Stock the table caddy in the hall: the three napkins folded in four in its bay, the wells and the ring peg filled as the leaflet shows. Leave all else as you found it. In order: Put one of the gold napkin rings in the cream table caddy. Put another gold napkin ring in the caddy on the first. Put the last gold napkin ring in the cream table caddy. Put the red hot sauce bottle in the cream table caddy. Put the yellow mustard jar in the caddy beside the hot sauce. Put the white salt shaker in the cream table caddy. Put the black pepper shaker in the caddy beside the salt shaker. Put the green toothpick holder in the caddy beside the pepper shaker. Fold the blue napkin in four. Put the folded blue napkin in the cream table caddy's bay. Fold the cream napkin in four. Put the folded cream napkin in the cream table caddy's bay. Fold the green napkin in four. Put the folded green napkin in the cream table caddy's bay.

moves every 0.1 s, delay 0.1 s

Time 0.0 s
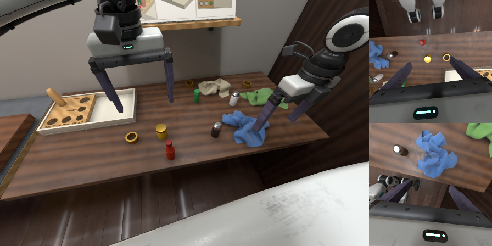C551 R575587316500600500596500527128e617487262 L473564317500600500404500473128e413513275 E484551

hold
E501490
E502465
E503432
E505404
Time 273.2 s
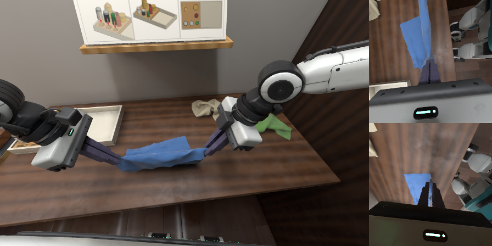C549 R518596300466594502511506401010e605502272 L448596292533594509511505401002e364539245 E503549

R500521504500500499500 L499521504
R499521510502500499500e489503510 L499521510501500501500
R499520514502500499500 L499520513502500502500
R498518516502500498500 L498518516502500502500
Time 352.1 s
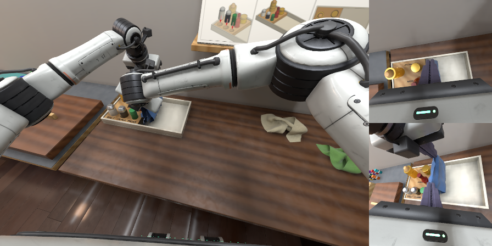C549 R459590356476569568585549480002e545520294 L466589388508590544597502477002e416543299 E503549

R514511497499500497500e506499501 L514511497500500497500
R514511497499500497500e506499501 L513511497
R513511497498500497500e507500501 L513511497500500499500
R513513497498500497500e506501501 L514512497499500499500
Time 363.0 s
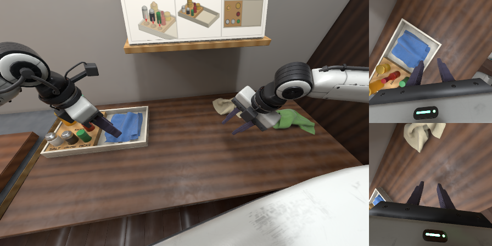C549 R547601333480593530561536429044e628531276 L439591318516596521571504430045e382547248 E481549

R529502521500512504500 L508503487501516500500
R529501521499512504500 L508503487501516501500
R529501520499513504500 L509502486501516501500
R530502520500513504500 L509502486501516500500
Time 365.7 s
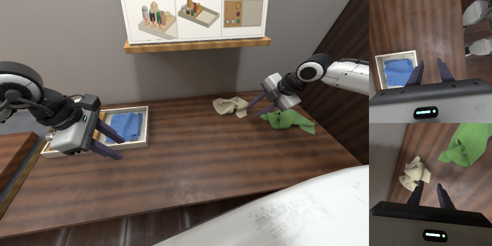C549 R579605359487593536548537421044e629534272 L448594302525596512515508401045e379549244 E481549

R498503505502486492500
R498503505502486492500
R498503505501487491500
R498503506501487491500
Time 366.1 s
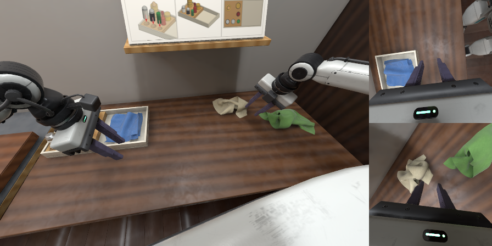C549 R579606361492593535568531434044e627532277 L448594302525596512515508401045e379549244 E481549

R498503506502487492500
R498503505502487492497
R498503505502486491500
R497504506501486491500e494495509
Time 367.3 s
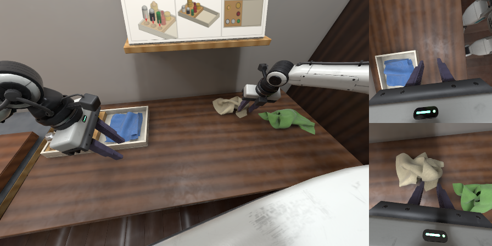C549 R576615370501593537600503491041e619529289 L448594302525596512515509401045e379549244 E481549

R500511505500497499500
R500507503
R500503501
hold
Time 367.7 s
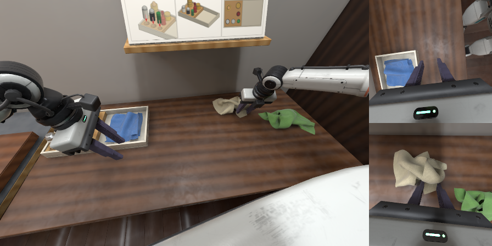C549 R576620373501593537600500497041e617531291 L448594302525596512515508401045e379549244 E481549

R500500500
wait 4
R500501500
R500502501
R500503502
R500503501
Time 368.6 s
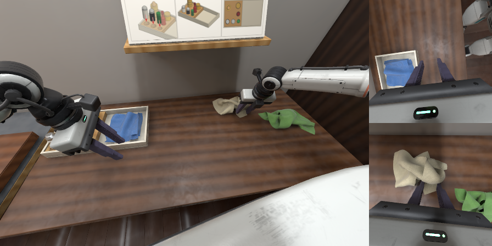C549 R576621373501593537600500497041e617531292 L448594302525596512515508401045e379549244 E481549

R500503501
R500503501
R500502501500500500495
R500502501
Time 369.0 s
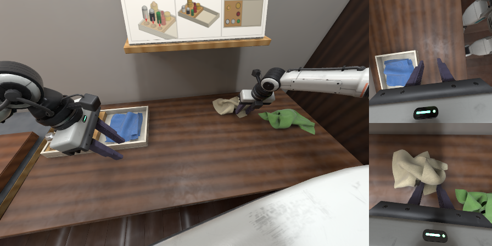C549 R576622373501593537600500497041e617531292 L448594302525596512515508401045e379549244 E481549

R500502501
R500502501
R500503501
hold
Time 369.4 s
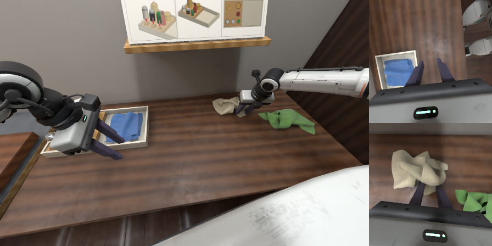C549 R576622374501593538600500497036e616531293 L448594302525596512515509401045e379549244 E481549

R500503500500500500495
hold
R500504500
hold
R500504500500500500494
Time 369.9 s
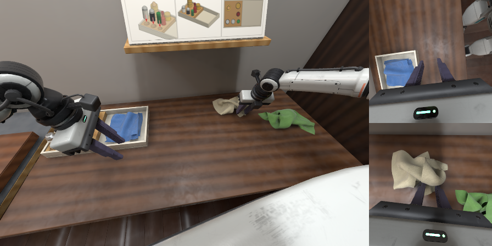C549 R576622374501593538600500497031e616531293 L448594302525596512515509401045e379549244 E481549

hold
hold
hold
R500504499499500500495
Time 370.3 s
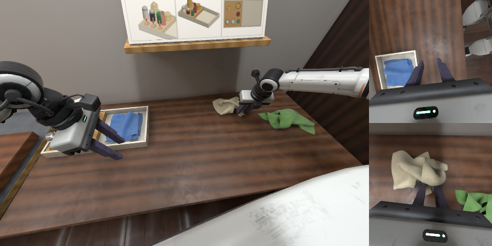C549 R576622374501592538600500497025e616531293 L448594302525596512515509401045e379549244 E481549

hold
hold
hold
R500504500500499501495
hold
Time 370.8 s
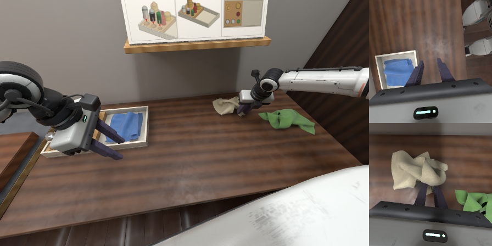C549 R576622374501593538600500497016e616532293 L448594302525596512515509401045e379549244 E481549

R500504499
hold
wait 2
R500504500499500500494
hold
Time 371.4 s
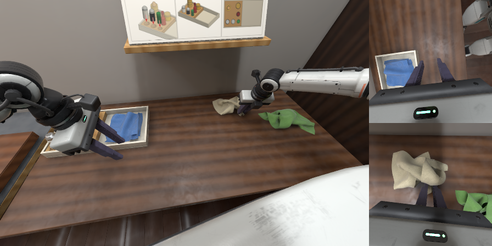C549 R576622374501592538600500497016e617532293 L448594302525596512515509401045e379549244 E481549

hold
R500504499500500500500
hold
hold
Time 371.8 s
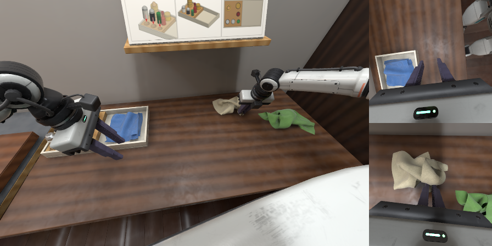C549 R576622375501592538600500497010e616532293 L448594302525596512515509401045e379549244 E481549

R500505499499500500497
hold
hold
R500504499
R500504499500500500495
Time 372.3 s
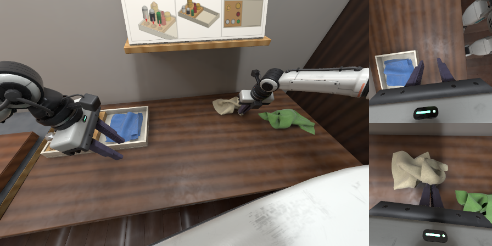C549 R576622375501592538600500497005e616532293 L448594302525596512515509401045e379549244 E481549

hold
R501505499
R501505499499500500500
hold
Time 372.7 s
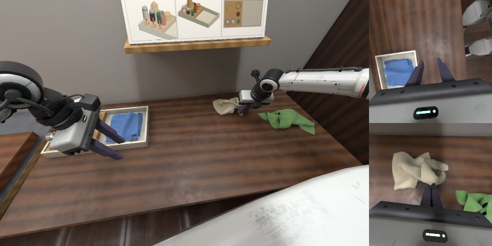C549 R576622375501592539600500497002e616532293 L448594302525596512515509401045e379549244 E481549

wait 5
R501501499
R501501497
R501497495
R501493493
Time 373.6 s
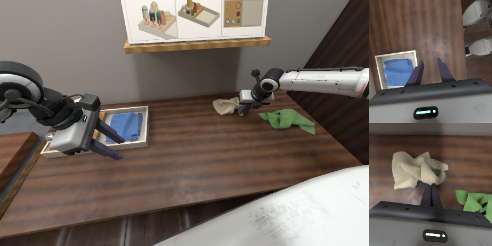C549 R576622374501593538600500497002e617532292 L448594302525596512515508401045e379549244 E481549

R500490494499500500500
R500490494
R500493495
R500496497
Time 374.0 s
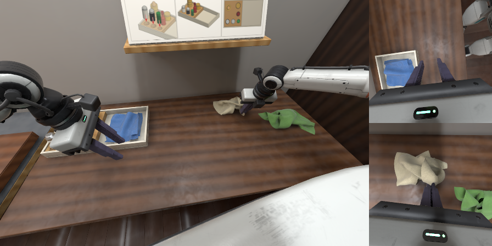C549 R576619371501593537600500497002e619531290 L448594302525596512515508401045e379549244 E481549

R500497499
R500499500
hold
hold
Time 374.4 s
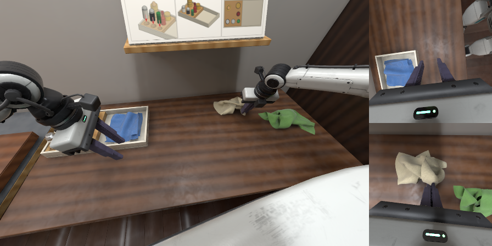C549 R576617370501593537600500497002e619531289 L448594302525596512515508401045e379549244 E481549

R499498497
R498496492499500500500
R496493486
R495491481498500500500
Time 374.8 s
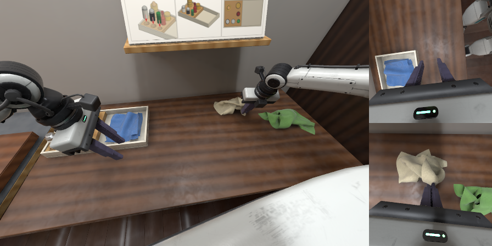C549 R575616368501593536600500497002e620531288 L448594302525596512515508401045e379549244 E481549

R494489477497500500500
R493488476497500500500
R493489476
R493489476497500500500
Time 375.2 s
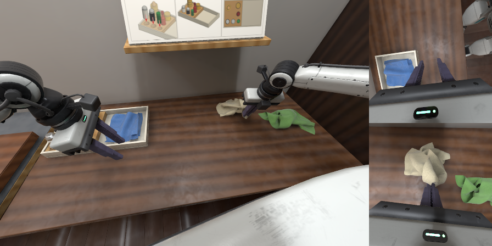C549 R572611358501594534600500497002e623531284 L448594302525596512515508401045e379549244 E481549

R490490477497500500500
R487492478497501500500
R485494478497501500500
R483495479497501500500
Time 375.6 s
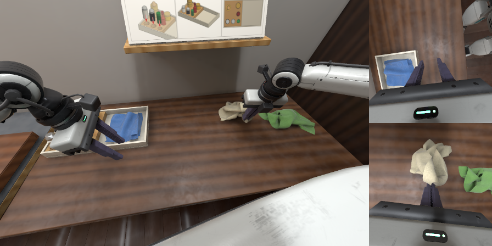C549 R566607346501596530600500496002e625531281 L448594302525596512515508401045e379549244 E481549

R481495480497501500500
R481495480497501500500e493493509
R481495479497501500500e495493508
R481495480498502500500e494495509
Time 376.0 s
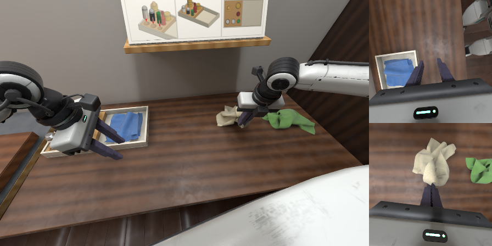C549 R559605338502596526600499495002e623529284 L448594302525596512515508401045e379549244 E481549

R482496480498502500500e492494510
R482496480497501501500
R481495479497501501500
R481495479497501500500
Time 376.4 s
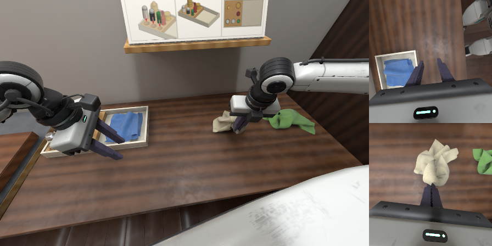C549 R550602328502597523600500492002e619526289 L448594302525596512515508401045e379549244 E481549

R481495480497501500500
R481495480497502501500
R483496481
R484496483498501500500
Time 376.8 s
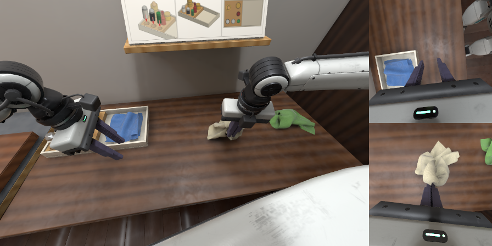C549 R541600319502598519599500490002e614524295 L448594302525596512515508401045e379549244 E481549

R488497487498501500500
R492499491
Re496495502
R499499499
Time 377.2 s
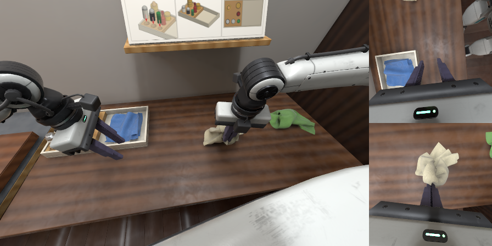C549 R538599315503598518599499489002e610522297 L448594302525596512515508401045e379549244 E481549

R500499500
hold
hold
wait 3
R499497501500498500500
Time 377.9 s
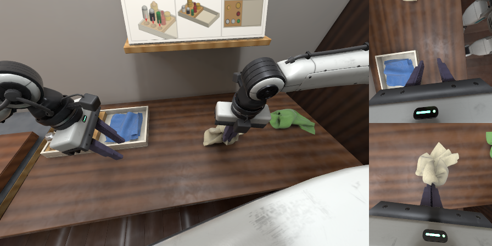C549 R538599315502598517599500489002e610521297 L448594302525596512515508401045e379549244 E481549

R498494502500495501500
R496489503500491502500
R495485505500488503500
R494482505500486504500
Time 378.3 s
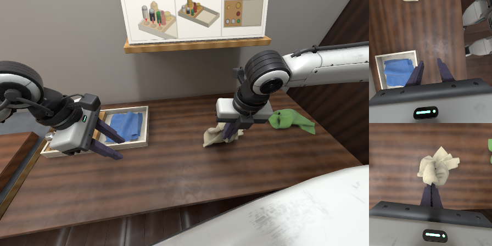C549 R536595316498598518600502499002e611521296 L448594302525596512515508401045e379549244 E481549

R493481505500485504500
R493480505500484503500
R493480505500484503500
R493480505500484504500
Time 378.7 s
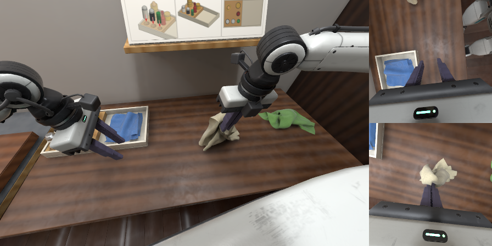C549 R533587319489598516597507523002e614520293 L448594302525596512515508401045e379549244 E481549

R493481505500484504500
R493481505500484504500
R493480505500484504500
R494480503502485504500
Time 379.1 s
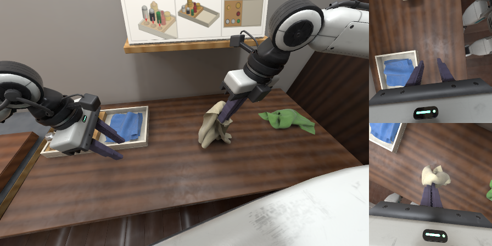C549 R530578321479597512588513546002e616520291 L448594302525596512515508401045e379549244 E481549

R495480502503485504500
R495479500505485504500 L500500500
R495479499506486504500e505496493
R495479498506486505500
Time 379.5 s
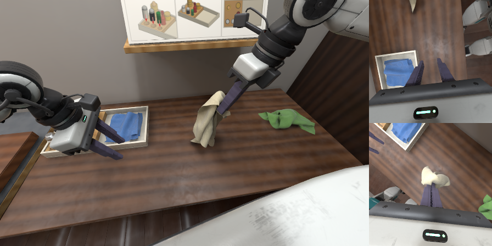C549 R528568321471595512574515566002e617520290 L448594302525596512515508401045e379549244 E481549

R495478498506486505500
R495478498507486505500
R495479498507486505500
R495479498507486505500
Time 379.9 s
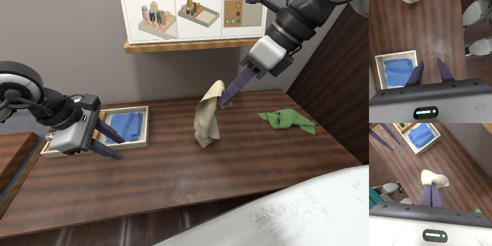C549 R526559321461591514557512581002e619519287 L448594302525596512515508401045e379549244 E481549

R495478498507486505500
R495478497506486505500
R495478497506486505500
R496479498506487505500
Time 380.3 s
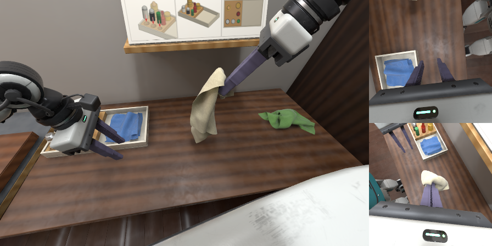C549 R524549319451586514537506593002e621520285 L448594302525596512515508401045e379549244 E481549

R496482498506488504500
R497487498504491503500
R498491498502494502500
R499496499501497501500
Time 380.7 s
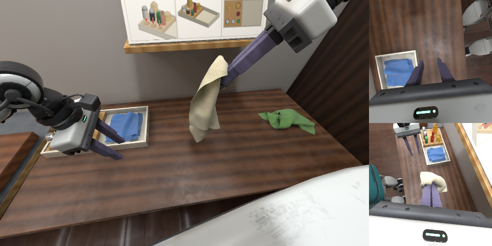C549 R522542319445582512522501598002e621520284 L448594302525596512515508401045e379549244 E481549

hold
hold
hold
hold
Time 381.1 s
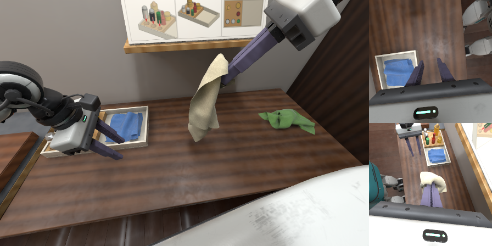C549 R522541318444582511520500598002e621520284 L448594302525596512515508401045e379549244 E481549

hold
hold
hold
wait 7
L502501500501501498500
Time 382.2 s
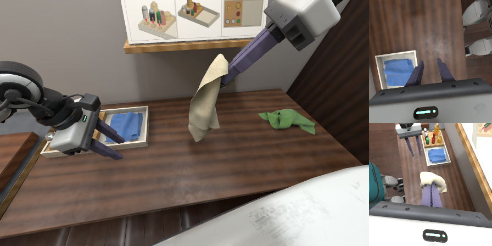C549 R522541318444582511520500598002e621520284 L448594302525596512515508401045e379549244 E481549

L505502500501501496500
L509502499502501492500
L513503499503501489500
L515505499504502487500
